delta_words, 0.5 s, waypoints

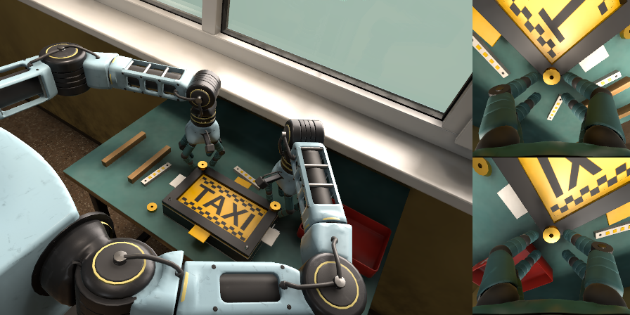R 177 651 490, 0 100 0, -47 0 88, 35, tips 19 -26 131, 19 25 131, -19 26 131, -19 -25 131. L -30 651 620, 0 100 0, -96 0 -27, 36, tips 19 26 131, 19 -26 131, -19 -25 131, -19 25 131. Base. Camera 731, 7 72 69, 100 -10 0

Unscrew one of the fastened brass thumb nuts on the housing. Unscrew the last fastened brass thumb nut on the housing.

R right 2 down 1 near 4 cw 12 close 1t500499499i500500500m500499500r500501500 L right 4 away 1 cw 13 close 1t500501499i500499499m500500500r500499500 B500500500
